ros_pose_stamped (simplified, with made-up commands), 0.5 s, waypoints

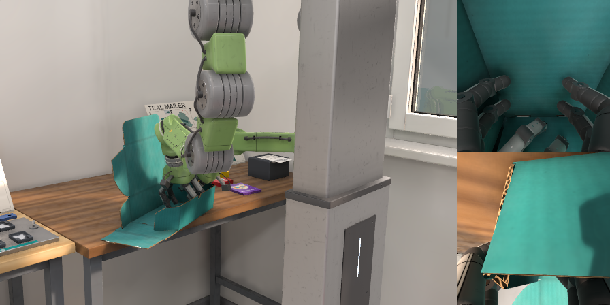R 480 -93 841, 66 12 -74, -24 97 -5, 5, tips 19 -14 143, 18 7 143, -18 8 143, -18 -13 143. L 430 -27 822, 8 -28 -96, 96 29 0, 66, tips 18 44 146, 18 -38 145, -18 -40 146, -18 41 146. Base. Camera -719 1044 1324, 66 -73 -21, -74 -67 2
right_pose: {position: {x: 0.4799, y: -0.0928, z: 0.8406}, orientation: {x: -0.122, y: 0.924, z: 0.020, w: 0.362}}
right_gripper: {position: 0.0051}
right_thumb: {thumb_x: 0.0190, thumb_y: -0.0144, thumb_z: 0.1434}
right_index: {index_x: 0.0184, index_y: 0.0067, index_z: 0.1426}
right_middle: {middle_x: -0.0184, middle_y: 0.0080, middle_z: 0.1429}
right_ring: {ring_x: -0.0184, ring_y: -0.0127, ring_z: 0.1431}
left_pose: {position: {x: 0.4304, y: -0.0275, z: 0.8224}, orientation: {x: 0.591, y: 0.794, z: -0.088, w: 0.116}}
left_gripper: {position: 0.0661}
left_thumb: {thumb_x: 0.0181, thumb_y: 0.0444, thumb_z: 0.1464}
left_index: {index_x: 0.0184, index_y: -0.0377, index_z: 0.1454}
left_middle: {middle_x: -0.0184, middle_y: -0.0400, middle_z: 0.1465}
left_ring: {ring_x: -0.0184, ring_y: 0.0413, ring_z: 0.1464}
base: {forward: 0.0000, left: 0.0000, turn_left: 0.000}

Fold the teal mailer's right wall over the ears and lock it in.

right_pose: {position: {x: 0.4761, y: -0.1017, z: 0.8437}, orientation: {x: -0.151, y: 0.922, z: 0.038, w: 0.354}}
right_gripper: {position: 0.0000}
right_thumb: {thumb_x: 0.0189, thumb_y: -0.0109, thumb_z: 0.1418}
right_index: {index_x: 0.0184, index_y: -0.0018, index_z: 0.1385}
right_middle: {middle_x: -0.0184, middle_y: -0.0032, middle_z: 0.1385}
right_ring: {ring_x: -0.0184, ring_y: -0.0068, ring_z: 0.1402}
left_pose: {position: {x: 0.4467, y: -0.0272, z: 0.8221}, orientation: {x: 0.573, y: 0.809, z: -0.093, w: 0.098}}
left_gripper: {position: 0.0539}
left_thumb: {thumb_x: 0.0181, thumb_y: 0.0392, thumb_z: 0.1468}
left_index: {index_x: 0.0184, index_y: -0.0388, index_z: 0.1468}
left_middle: {middle_x: -0.0184, middle_y: -0.0391, middle_z: 0.1464}
left_ring: {ring_x: -0.0184, ring_y: 0.0392, ring_z: 0.1464}
base: {forward: 0.0001, left: 0.0001, turn_left: 0.000}
